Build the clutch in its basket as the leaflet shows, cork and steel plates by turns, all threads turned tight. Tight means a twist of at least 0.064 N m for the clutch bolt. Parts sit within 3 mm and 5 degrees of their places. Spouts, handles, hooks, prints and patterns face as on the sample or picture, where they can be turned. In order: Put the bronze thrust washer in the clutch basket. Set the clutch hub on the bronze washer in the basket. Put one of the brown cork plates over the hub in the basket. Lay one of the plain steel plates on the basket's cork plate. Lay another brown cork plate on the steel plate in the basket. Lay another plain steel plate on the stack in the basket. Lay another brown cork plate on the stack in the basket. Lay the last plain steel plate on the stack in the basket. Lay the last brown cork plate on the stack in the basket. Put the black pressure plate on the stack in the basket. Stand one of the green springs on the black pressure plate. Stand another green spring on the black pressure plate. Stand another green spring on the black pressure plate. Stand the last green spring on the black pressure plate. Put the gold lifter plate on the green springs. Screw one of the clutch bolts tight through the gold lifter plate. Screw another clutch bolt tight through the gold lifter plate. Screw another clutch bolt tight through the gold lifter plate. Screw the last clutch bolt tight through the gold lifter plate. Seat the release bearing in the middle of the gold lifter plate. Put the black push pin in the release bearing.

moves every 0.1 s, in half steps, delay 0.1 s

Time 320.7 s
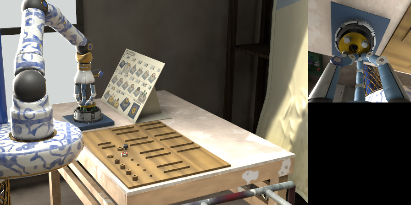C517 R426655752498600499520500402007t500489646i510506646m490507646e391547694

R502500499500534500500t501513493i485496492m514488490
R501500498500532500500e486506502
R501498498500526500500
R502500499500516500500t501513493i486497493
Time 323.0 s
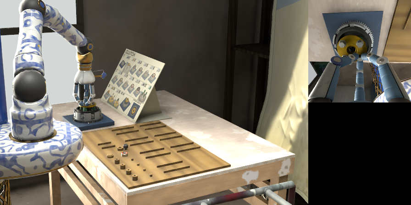C517 R427655752498600500496499400010t500488647i511507647m488508647e390548695

Rt500498499i503502500m498501499
Rt500494499i505502500m496502499
Rt500494500m495502500
Rt500496501i504501501m497501501
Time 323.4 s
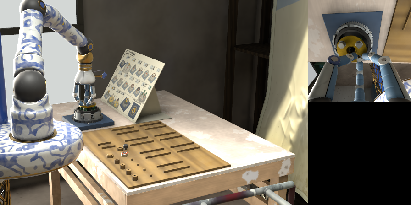C517 R427655752498600500496499400017t500484646i514509646m485510646e390548695

Ri503501501m499500501
Ri503501501
Ri503501501m501499500
hold
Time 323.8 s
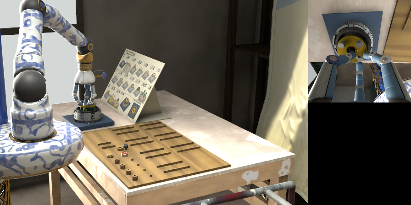C517 R427655752498600500496499400022t500481647i516509646m483510647e390548695

Ri503501501
hold
R499500498500494500500
R499498498500484500500
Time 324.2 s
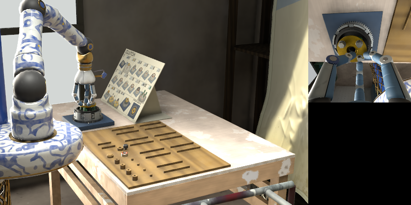C517 R427655752498600500496499400022t500481647i517509646m484510647e390548695

R499498498500476500500
R499498498500472500500i501500501
R498500499501476502500i499500500
Ri498499500
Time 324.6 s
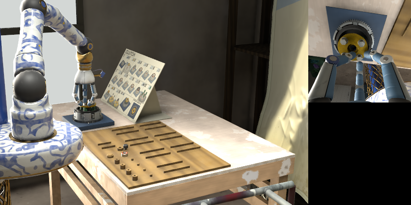C517 R427655751498600499514499401023t500481647i519510647m484510647e391547694

Ri498499499
hold
Rt500505500i495497500m505497500
hold
